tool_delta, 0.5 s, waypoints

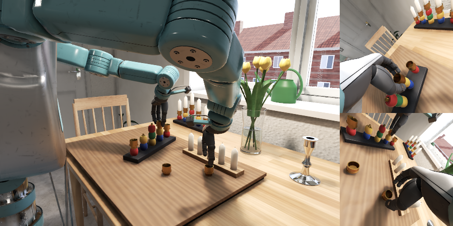R 123 290 642, 0 100 0, 4 0 100, 52, tips 15 13 124, 24 80 125, 7 81 125. L -43 248 902, 0 100 0, 47 0 -88, 35, tips 16 -22 124, 24 -72 125, 7 -72 125. Base. Camera 374, 0 23 97, 100 0 0

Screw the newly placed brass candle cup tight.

R500500500500500500499t500500500i500499500m500500500 L499500500500500516474t501483497i499509499m499511499 B500500500
